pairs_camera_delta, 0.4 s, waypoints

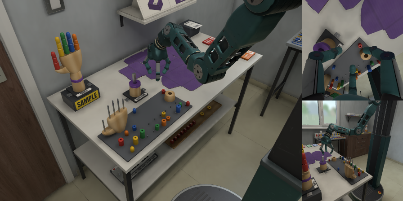R 29 -131 1152, 0 75 66, 88 31 -36, 62, tips 0 -39 152, 34 20 152, -34 20 153. Base. Camera 790, -1 -75 -66

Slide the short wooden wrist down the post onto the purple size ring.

position x=+58 y=+61 z=-7 rotation rx=-0.1 ry=-2.6 rz=-3.1 grip=+1 thumb thumb_x=+0 thumb_y=+0 thumb_z=+0 index index_x=+0 index_y=+0 index_z=+0 middle middle_x=+0 middle_y=+0 middle_z=+0
